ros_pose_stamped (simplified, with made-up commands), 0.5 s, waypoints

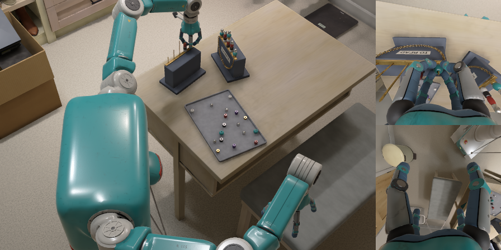R 528 -178 302, 0 0 -100, 0 100 0, 126, tips 0 -73 123, 72 0 123, 0 72 123, -72 0 123. L 321 721 150, 1 -1 -100, 5 100 -1, 16, tips 0 14 124, 14 0 123, 0 -15 125, -15 0 123. Base. Camera 173 -791 1514, 6 61 -79, 100 -8 1
right_pose: {position: {x: 0.5275, y: -0.1781, z: 0.3015}, orientation: {x: 0.000, y: -1.000, z: 0.000, w: 0.001}}
right_gripper: {position: 0.1261}
right_thumb: {thumb_x: 0.0000, thumb_y: -0.0726, thumb_z: 0.1232}
right_index: {index_x: 0.0724, index_y: 0.0000, index_z: 0.1233}
right_middle: {middle_x: 0.0000, middle_y: 0.0724, middle_z: 0.1233}
right_ring: {ring_x: -0.0724, ring_y: 0.0000, ring_z: 0.1233}
left_pose: {position: {x: 0.3213, y: 0.7208, z: 0.1504}, orientation: {x: 0.023, y: 1.000, z: -0.005, w: 0.003}}
left_gripper: {position: 0.0159}
left_thumb: {thumb_x: 0.0000, thumb_y: 0.0139, thumb_z: 0.1241}
left_index: {index_x: 0.0145, index_y: 0.0000, index_z: 0.1233}
left_middle: {middle_x: 0.0000, middle_y: -0.0154, middle_z: 0.1245}
left_ring: {ring_x: -0.0151, ring_y: 0.0000, ring_z: 0.1233}
base: {forward: 0.0000, left: 0.0000, turn_left: 0.000}

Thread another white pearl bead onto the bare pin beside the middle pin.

right_pose: {position: {x: 0.5277, y: -0.1779, z: 0.3015}, orientation: {x: 0.000, y: -1.000, z: 0.000, w: 0.001}}
right_thumb: {thumb_x: 0.0000, thumb_y: -0.0725, thumb_z: 0.1232}
right_middle: {middle_x: 0.0000, middle_y: 0.0723, middle_z: 0.1233}
right_ring: {ring_x: -0.0723, ring_y: 0.0000, ring_z: 0.1233}
left_pose: {position: {x: 0.3382, y: 0.6992, z: 0.1935}, orientation: {x: 0.051, y: 0.999, z: -0.006, w: 0.003}}
left_gripper: {position: 0.0321}
left_thumb: {thumb_x: 0.0000, thumb_y: 0.0227, thumb_z: 0.1231}
left_index: {index_x: 0.0220, index_y: 0.0000, index_z: 0.1232}
left_middle: {middle_x: 0.0000, middle_y: -0.0233, middle_z: 0.1234}
left_ring: {ring_x: -0.0224, ring_y: 0.0000, ring_z: 0.1232}
base: {forward: 0.0002, left: 0.0000, turn_left: 0.000}
